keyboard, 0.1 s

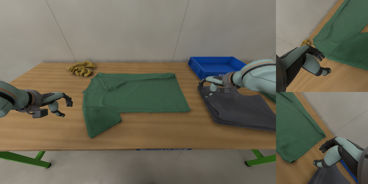R 327 320 331, -1 100 8, -16 -8 98, 36, tips 13 15 104, 18 63 106, 4 64 105. L -301 320 225, 0 100 0, -4 0 -100, 36, tips 13 -15 105, 18 -64 105, 4 -64 105. Base. Head 0 28. Camera 441, 0 70 72, 100 0 0

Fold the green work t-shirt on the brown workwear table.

R> a5 f7 s1 q3 L> d9 f8 s4 e1
